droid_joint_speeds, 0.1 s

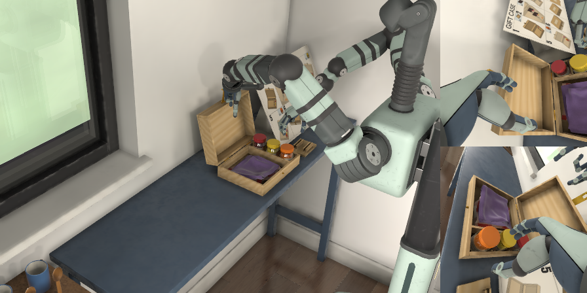R joints 128 50 41 123 25 0 -71, 451 -141 125, 0 4 -100, 64 77 3, 58, tips 12 4 105, 20 75 105, 5 75 105, -9 34 53. L joints 138 10 28 84 4 -31 -42, 582 51 251, -3 1 -100, -65 76 3, 65, tips 13 0 105, 20 -78 105, 6 -78 105, -9 -34 55. Torso joints 710. Base. Camera -331 1379 1119, 50 -68 -54, -80 -60 2

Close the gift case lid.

[0.40, 0.56, -0.31, -0.05, 0.27, -0.28, -0.34, 0.27, 0.000, 0.000, 0.000, 0.000, 0.000, 0.000, 0.000, 0.000, 0.000, 0.000, 0.000, 0.000, -0.08, -0.20, 0.03, -0.24, 0.33, 0.09, 0.50, 0.19, 0.000, 0.000, 0.000, 0.000, 0.000, 0.000, 0.000, 0.000, 0.000, 0.000, 0.000, 0.000, -0.001, 0.000, 0.000, 0.00]
